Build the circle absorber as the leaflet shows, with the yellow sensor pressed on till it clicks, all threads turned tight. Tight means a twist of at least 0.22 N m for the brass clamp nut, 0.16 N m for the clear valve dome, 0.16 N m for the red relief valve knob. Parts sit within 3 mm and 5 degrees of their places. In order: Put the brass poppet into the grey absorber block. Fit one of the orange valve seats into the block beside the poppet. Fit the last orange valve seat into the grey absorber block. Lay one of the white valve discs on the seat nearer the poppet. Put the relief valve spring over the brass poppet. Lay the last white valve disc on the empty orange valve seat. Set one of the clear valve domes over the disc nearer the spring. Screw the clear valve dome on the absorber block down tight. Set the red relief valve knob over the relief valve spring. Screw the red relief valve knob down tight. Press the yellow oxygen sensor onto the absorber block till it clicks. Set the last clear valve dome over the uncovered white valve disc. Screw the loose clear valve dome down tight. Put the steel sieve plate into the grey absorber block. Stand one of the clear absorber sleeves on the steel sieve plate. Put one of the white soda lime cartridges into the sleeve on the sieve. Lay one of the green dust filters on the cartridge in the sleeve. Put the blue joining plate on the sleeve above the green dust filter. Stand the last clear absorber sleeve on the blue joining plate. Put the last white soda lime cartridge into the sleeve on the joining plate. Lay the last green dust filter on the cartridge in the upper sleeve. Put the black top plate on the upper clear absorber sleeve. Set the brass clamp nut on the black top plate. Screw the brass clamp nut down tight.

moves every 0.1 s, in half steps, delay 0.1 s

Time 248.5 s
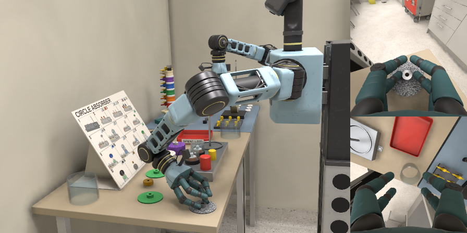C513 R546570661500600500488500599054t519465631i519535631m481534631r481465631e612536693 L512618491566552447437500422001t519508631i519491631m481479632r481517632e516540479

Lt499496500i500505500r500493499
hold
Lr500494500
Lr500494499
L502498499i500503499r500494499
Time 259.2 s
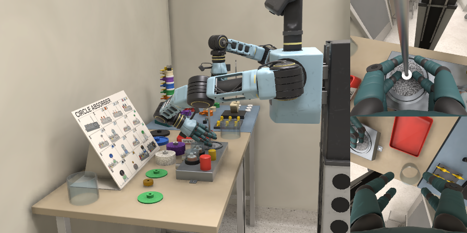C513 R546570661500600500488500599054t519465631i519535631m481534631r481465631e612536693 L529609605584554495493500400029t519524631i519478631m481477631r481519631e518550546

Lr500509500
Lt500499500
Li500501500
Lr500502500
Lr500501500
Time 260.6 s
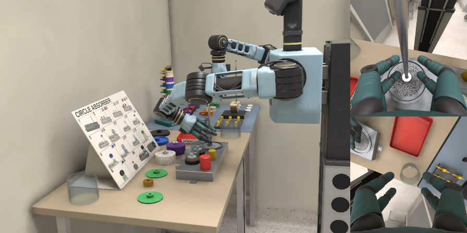C513 R546570661500600500488500599054t519465631i519535631m481534631r481465631e612536693 L529601605584554495494500400033t519525631i519475631m481476631r481525631e515542543

L502376495e494426483
L502386495e499436487
L503400497
L503420497
L503440497
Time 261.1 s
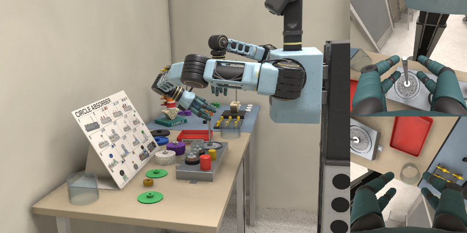C513 R546570661500600500488500599054t519465631i519535631m481534631r481465631e612536693 L529577605584555495494500400033t519525631i519475631m481476631r481525631e514529539

L501464497
hold
L501494497
hold
hold
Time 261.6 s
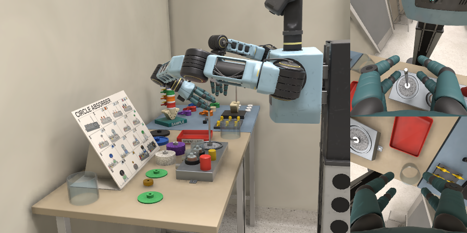C513 R546570661500600500488500599054t519465631i519535631m481534631r481465631e612536693 L529571605584554495494500400033t519525631i519475631m481476631r481525631e515527539

L503498497
R501490497e498488501 L503490497e501492502
R501472497e498470501 L503474497e501476502
R501454497e498452501 L501454497e501456502
R503438497e497442499 L503440497e501444502
R503432497e496438500 L503432497e501440502
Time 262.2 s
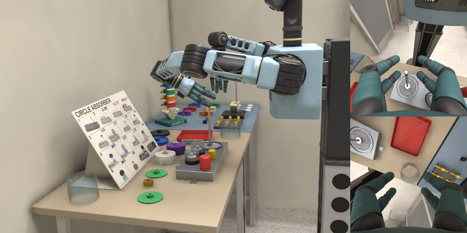C513 R546564661500600500488500599054t519465631i519535631m481534631r481465631e612530693 L529565605584554495494500400033t519525631i519475631m481476631r481525631e515521539

R503434497e496438500 L503434497e501440502
R501444497e498440501 L501444497e501446502
R501460497e500456500 L501462497e502460504
hold
hold
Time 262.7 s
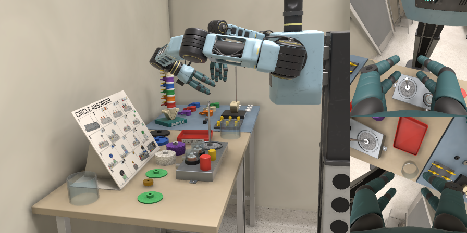C513 R546554661500600500488500599054t519465631i519535631m481534631r481465631e613519693 L529555605584554495494500400033t519525631i519475631m481476631r481525631e515511539

hold
hold
L491484486500490500500t500511500i500489500m500489500r500510500
L479472474500480500500t500522500i500478500m500477500r500522500
L455474455500468500500t500533500i500467500m500466500r500533500
L436484437501460502500t500527500i500471500m500471500r500529500
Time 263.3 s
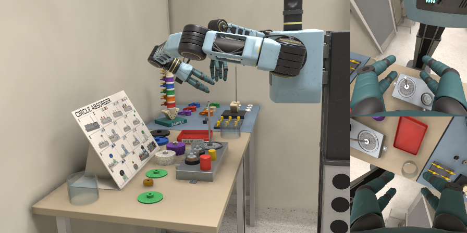C513 R546553661500600500488500599054t519465631i519535631m481534631r481465631e613519693 L527552603584554500500500400059t519539632i519463632m481463632r481537631e514509536

L421498424501454502500t500517499
L417504420501452502500i500491499
L415508420500452500500
L416508422500452500500
L417508421498452501500
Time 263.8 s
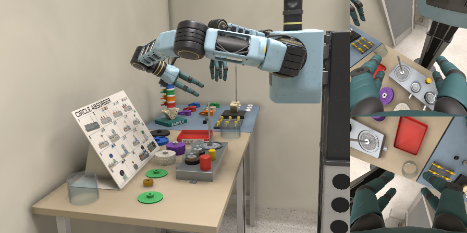C513 R546553661500600500488500599054t519465631i519535631m481534631r481465631e613519693 L510552589579555528533501406105t519561631i519439631m481440632r481560631e510507514

L417508420498452501500
L417506420498452501500
L415506420499452503500
L417506421499452503500
L417506421499452503500
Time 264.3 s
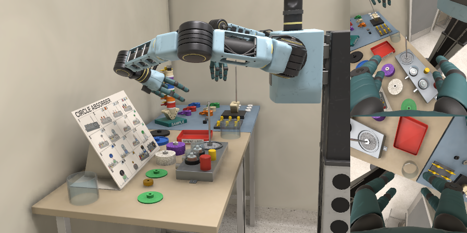C513 R546553661500600500488500599054t519465631i519535631m481534631r481465631e613519693 L490554572562555555566500425106t519561631i519439631m481439631r481561631e512508492

L418508423498452501500
L416508424498452501500e519502456
L416510424498450501500
R502500499 L418510423498450501500
L419512425500450500500
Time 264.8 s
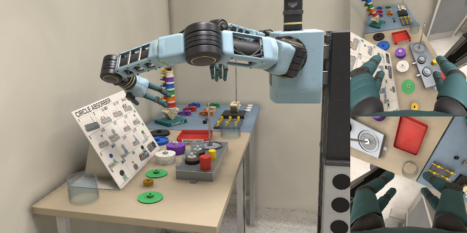C513 R546553661500600500488500599054t519465631i519535631m481534631r481465631e613519693 L471556557539556573588500453106t519561631i519439631m481439631r481561631e516509482

L419516425498452501500
L419520425498452501500e509504482
L420522427498450501500e506498489
L421526429498450501500e504496494
L422530430498450501500e501502497
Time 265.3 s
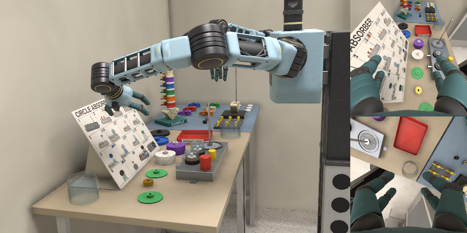C513 R546553661500600500488500599054t519465631i519535631m481534631r481465631e613519693 L455560544515557581598500482106t519561631i519439631m481439631r481561631e518510478

L422538430498450501500e498508501
L424544431498450501500e496514502
L428552434498450501500e494516505
L429558438498450501500e493522508
L434566442498450501500e491528509
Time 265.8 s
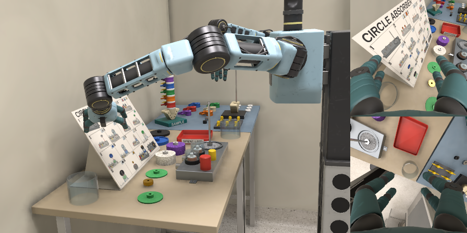C513 R546553661500600500488500599054t519465631i519535631m481534631r481465631e613519693 L436570528483557580598499521106t519561631i519439631m481439631r481561631e518513478

L438574447498450501500e491534509
L444580451498450501500
L449586455498450501500
L459584464497454499500
L470578472497460499500
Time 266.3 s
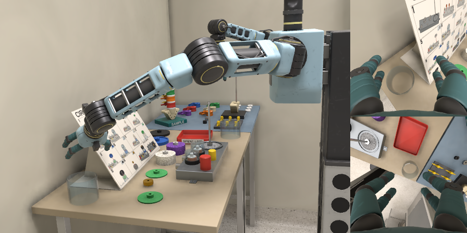C513 R546553661500600500488500599054t519465631i519535631m481534631r481465631e613519693 L423586518457558569585500553106t519561631i519439631m481439631r481561631e516521479

L482564484498468501500
L492550493500476500500
L499530498500486500500
hold
hold
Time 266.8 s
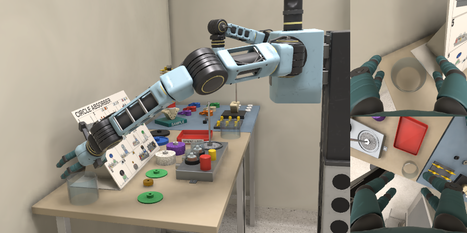C513 R546553661500600500488500599054t519465631i519535631m481534631r481465631e613519693 L420596515447559561575499566106t519561631i519439631m481439631r481561631e516525479

hold
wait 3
L502496504
hold
hold
hold
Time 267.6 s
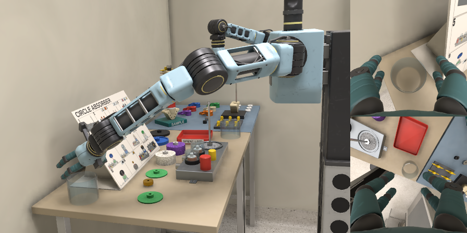C513 R546553661500600500488500599054t519465631i519535631m481534631r481465631e613519693 L420596516447559561575500566106t519561631i519439631m481439631r481561631e516525479

hold
L504508500
L504518500
L503532501
L501540502
L501546502
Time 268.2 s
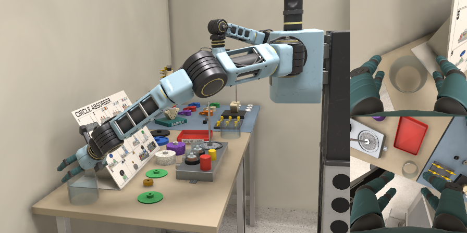C513 R546553661500600500488500599054t519465631i519535631m481534631r481465631e613519693 L420600516447559561575500566106t519561631i519439631m481439631r481561631e516527480

L503548501
L503544501499498503500
L504538498
L504530498
L504522500500500500500
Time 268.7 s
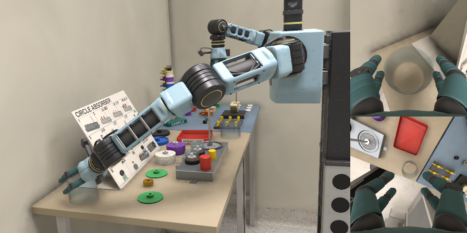C513 R546553661500600500488500599054t519465631i519535631m481534631r481465631e613519693 L420610516446558561575500566106t519561631i519439631m481439631r481561631e515536485

hold
hold
L503500501
Lt500494500i500506500m500505500r500494500
Lt500488500i500512500m500511500r500488500
Lt500488500
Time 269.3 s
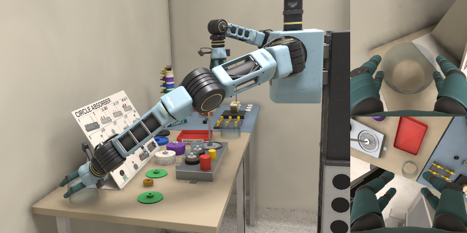C513 R546553661500600500488500599054t519465631i519535631m481534631r481465631e613519693 L420612516446559561575500566100t519558631i519442631m481441632r481558631e515538486

Lt500496500i500506500r500494500
Lt500498501i500505501m500504501r500496501
Lt500493501i500513502m500511502r500489502
Lt500488501i500518502m500517502r500483502
L502494499
L502490499
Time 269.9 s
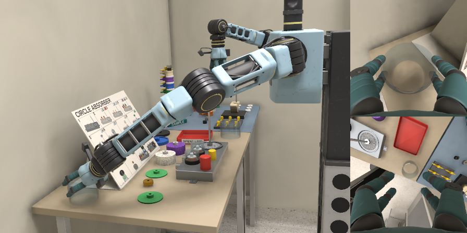C513 R546553661500600500488500599054t519465631i519535631m481534631r481465631e613519693 L420612516446559561575500566087t519551631i519448632m481448632r481551632e515538486

L503476501r500484501
L504458500
L504436500
L504416498
L504404498
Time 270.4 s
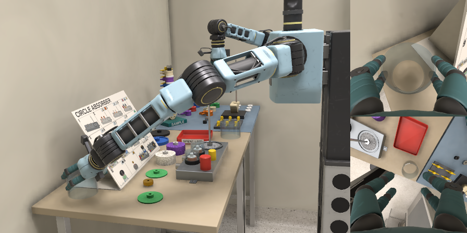C513 R546553661500600500488500599054t519465631i519535631m481534631r481465631e613519693 L420603516446559560575500566087t519551631i519448632m481448632r481551632e515530481

L504402500
L504418500501500502500
L503446501502502504500
L503472501
hold
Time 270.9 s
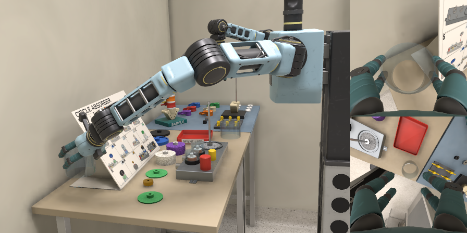C513 R546553661500600500488500599054t519465631i519535631m481534631r481465631e613519693 L420588516446558561575501566087t519551631i519448632m481448632r481551632e517519477

hold
hold
L513482494501508502500
L526466490501518502500
L552454485501530502500
L580454487500540500500
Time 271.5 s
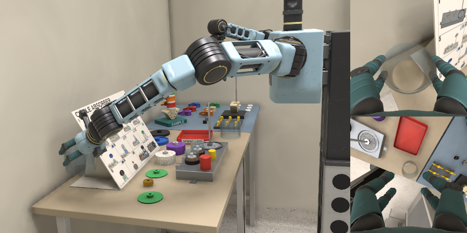C513 R546553661500600500488500599054t519465631i519535631m481534631r481465631e613519693 L422585515449557564579501561087t519551631i519448632m481448632r481551632e519517474

L599458496499546498500
L610462509499548498500
L610464524499550498500
L607466536500550500500
L605466546500550500500
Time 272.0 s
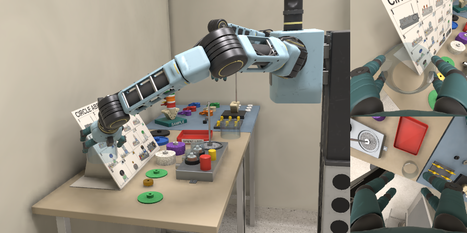C513 R546553660500600500488500599054t519465631i519535631m481534631r481465631e613519693 L440578515469557576593501537087t519551631i519448632m481448632r481551632e527513465

L604468553500550500500
L601468557500550500500
L599466562501550497500
L596466566499550498500
L595464568499550498500
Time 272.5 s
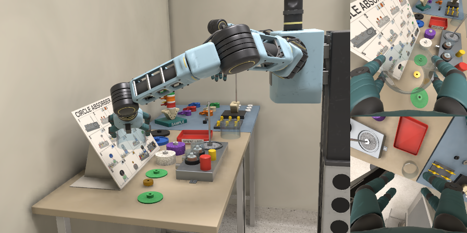C513 R546553661500600500488500599054t519465631i519535631m481534631r481465631e613519693 L464571527499557582600501500087t519551631i519448632m481448632r481551632e532511460

L594464571499548498500
L594466571499548498500e492490510
L593468572500548500500
L592468574500550500500
L588466576500550500500e472486530
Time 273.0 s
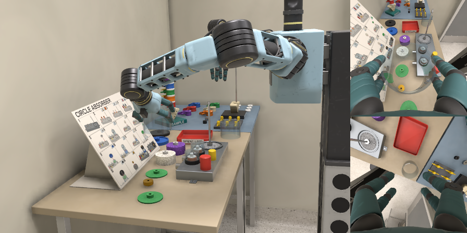C513 R546553661500600500488500599054t519465631i519535631m481534631r481465631e613519693 L483564542527558577594501467087t519551631i519448632m481448632r481551632e531508463

L587466579500550500500
L585468580500548500500
L584468582500548500500
L582468583501548497500
L581468586501548497500
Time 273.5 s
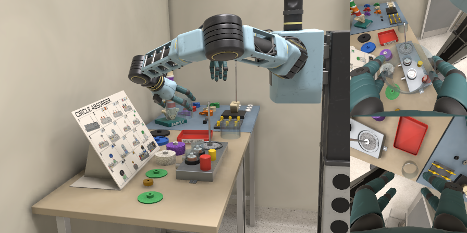C513 R546553661500600500488500599054t519465631i519535631m481534631r481465631e613519693 L501557558551559563577501436087t519551631i519448632m481448632r481551632e524503472

L578468587502548499500
L576468588500548500500e459468598
L572468590500548500500e464466609
L570468593500548500500
L563470599502548499500
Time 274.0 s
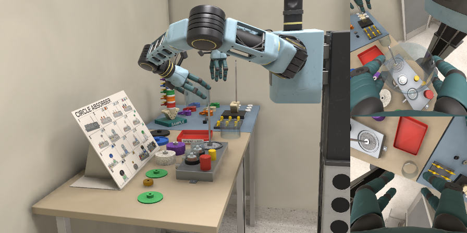C513 R546554661500600500488500599054t519465631i519535631m481534631r481465631e613519693 L517551576570559541550500414087t519551631i519448632m481448632r481551632e516497492

L557472604502546499500
L543476608502546499500
L532484611502546499500
L516512601500544500500
L505544586501540502500
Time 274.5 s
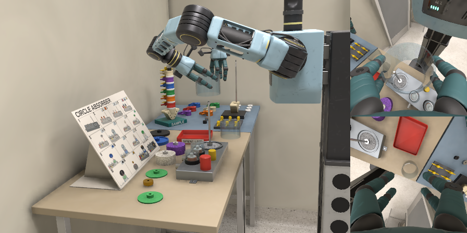C513 R546553661500600500488500599054t519465631i519535631m481534631r481465631e613519693 L527546597580558514518500402087t519551631i519448632m481448632r481551632e513499524

L498584554503526501500
L498612525
L499632503
L499638494501500502500
L502640495
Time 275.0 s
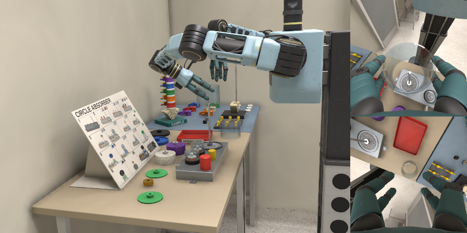C513 R546554661500600500488500599054t519465631i519535631m481534631r481465631e612519693 L527563607581558502502500400087t519551631i519448632m481448632r481551632e514511538

L501638497
L502626499
L501610497
L503586497
L503564497
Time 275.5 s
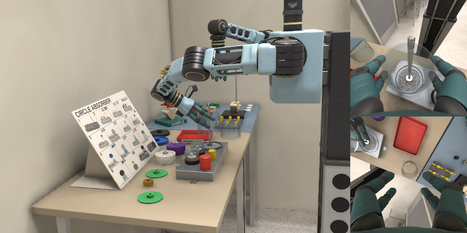C513 R546554661500600500488500599054t519465631i519535631m481534631r481465631e613519693 L527592607581558502502500400087t519551631i519448632m481448632r481551632e516530544

L503538497
hold
hold
L501498497
hold
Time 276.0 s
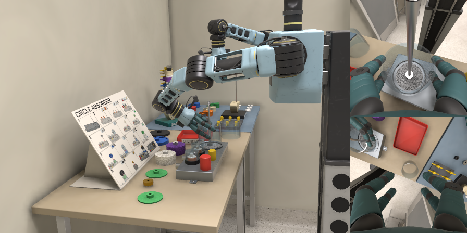C513 R546554661500600500488500599054t519465631i519535631m481534631r481465631e613519693 L527599607581559502502500400087t519551631i519448632m481448632r481551632e518534545

hold
hold
hold
L501498493
hold
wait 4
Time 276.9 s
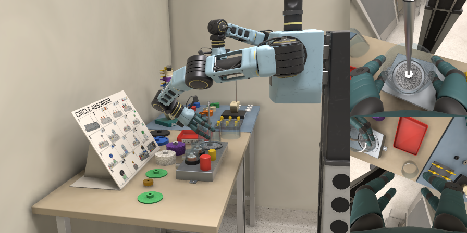C513 R546554661500600500488500599054t519465631i519535631m481534631r481465631e613519693 L527599606581559502502500400087t519551631i519448632m481448632r481551632e517533545

L505500496
L506502495498500501500
L505504496
L503506497i500518501r500485500
L503508497
L503510497
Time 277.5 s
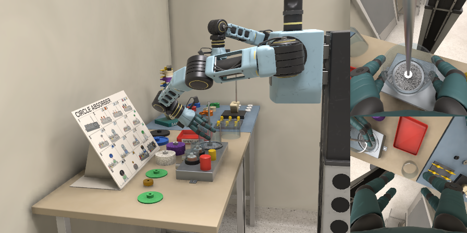C513 R546554661500600500488500599054t519465631i519535631m481534631r481465631e613519693 L527600606581559502502499400087t519551631i519448632m481448632r481551632e517534545

L503510497
L501510497
L501508497
L503506497
L503504497
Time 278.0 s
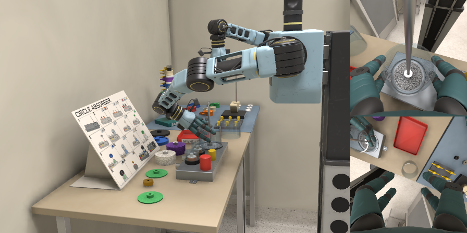C513 R546554661500600500488500599054t519465631i519535631m481534631r481465631e613519693 L527602606581559502502499400087t519551631i519448632m481448632r481551631e518535546

hold
L501502497
hold
hold
hold
Lt500492501i500513501m500512501r500489501
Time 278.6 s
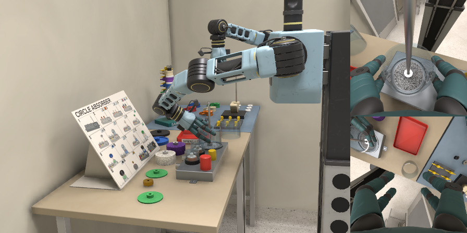C513 R546554661500600500488500599054t519465631i519535631m481534631r481465631e613519693 L527603606581559502502500400090t519553631i519446631m481447632r481552631e518536546

Lt500497501i500504501m500504501r500496501
Lt500501500i500499500m500499500r500501500
Lt500503500i500497500m500497500r500503500
Lt500505500i500495500m500495500r500505500
Lt500508500i500492500m500492500r500508500
Li500494500m500495500r500506500
Lt500503500i500497500
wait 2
L503474497
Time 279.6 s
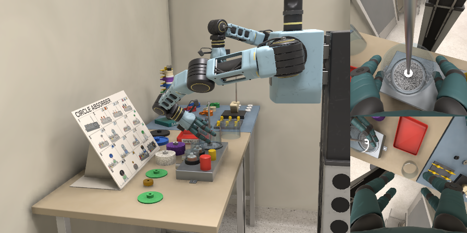C513 R546554661500600500488500599054t519465631i519535631m481534631r481465631e613519693 L527603606581559502502499400105t519560631i519439631m481440632r481560631e519536546

L502444495m500500499
L502406495
L502382495
L502378495502510504500
L502386495501520506500
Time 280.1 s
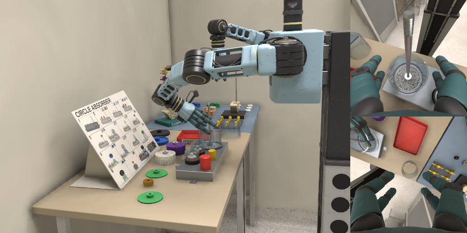C513 R546554661500600500488500599054t519465631i519535631m481534631r481465631e613519693 L527588606580560502503500400105t519560631i519439631m481440631r481560631e514524541

L503402492501532511500
L502414490501538513500
L499420483502544514500
L498424477503544516500
L496428467505546515500
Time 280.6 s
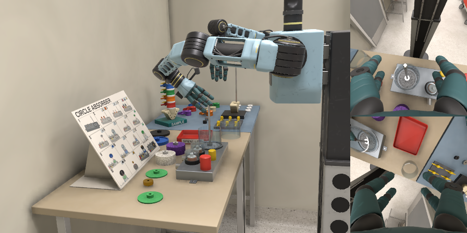C513 R546554661500600500488500599054t519465631i519535631m481534631r481465631e613519693 L527570604574566486482500402105t519560631i519439631m481440631r481560631e516514544

L494434459506546517500
L492440453508546516500
L489444448508546516500
L488452441509546514500e508444474
L489456437509544514500
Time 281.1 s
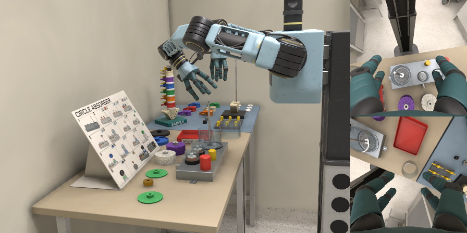C513 R546554661500600500488500599054t519465631i519535631m481534631r481465631e612519693 L525557596558575468451501413105t519560631i519439631m481440631r481560631e519502542

L486464432509544514500
L485468430510544513500
L484474428512546512500
L483478426512546512500
L485484425514546511500
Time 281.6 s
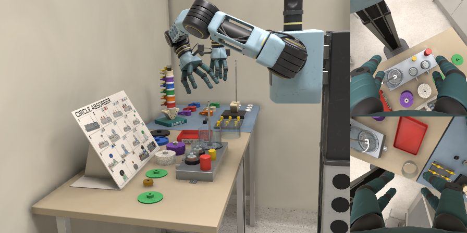C513 R546554661500600500488500599054t519465631i519535631m481534631r481465631e613519693 L520549581536583458424501435105t519560631i519439631m481440631r481560631e519490529

L484486423513546509500
L484490423515546509500
L483492424515544509500
L484494423514544507500
L484496423516544506500
